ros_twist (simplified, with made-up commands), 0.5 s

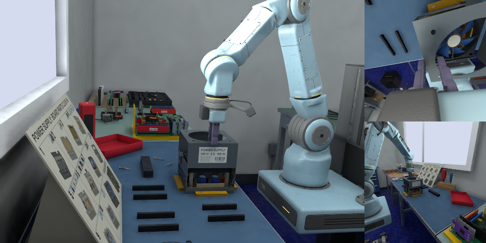R 432 152 158, 0 0 -100, -1 -100 0, 23. Base. Camera 693 1067 411, -18 -96 -21, -98 17 6

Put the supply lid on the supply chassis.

twist: {linear: {x: -0.001, y: 0.000, z: -0.096}, angular: {x: 0.00, y: 0.00, z: 0.00}}
gripper: {position: 0.000}
cmd_vel: {linear: {x: 0.000, y: 0.000}, angular: {z: 0.000}}
